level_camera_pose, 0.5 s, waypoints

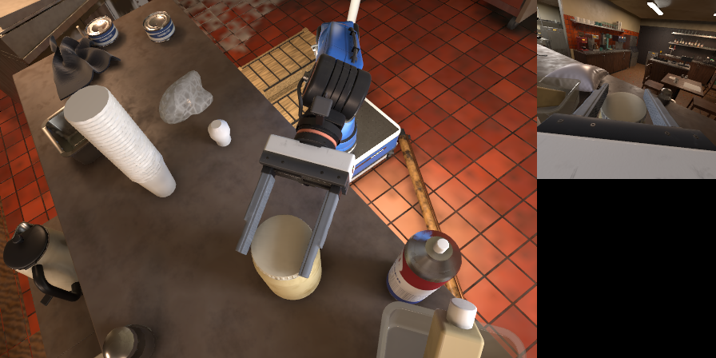R -67 451 132, -39 18 -91, -92 1 40, 82. Camera 1791, -14 86 49, 99 16 0
R483613283461518409408501540082

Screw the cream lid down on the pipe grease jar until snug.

R484611283482518403402498518082
